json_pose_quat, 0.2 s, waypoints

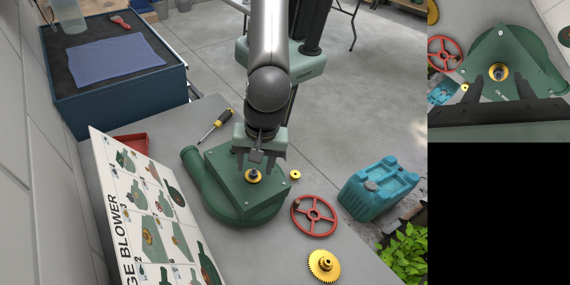R 452 498 154, 0 0 -100, 77 -63 0, 56. Camera 704 757 629, -32 -59 -74, -87 50 -2
{"arm": {"position": [0.452, 0.498, 0.154], "rotation": [0.001, -0.904, -0.427, 0.000], "gripper": 0.056}}

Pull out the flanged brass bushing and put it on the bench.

{"arm": {"position": [0.452, 0.498, 0.134], "rotation": [0.001, -0.904, -0.428, 0.000]}}
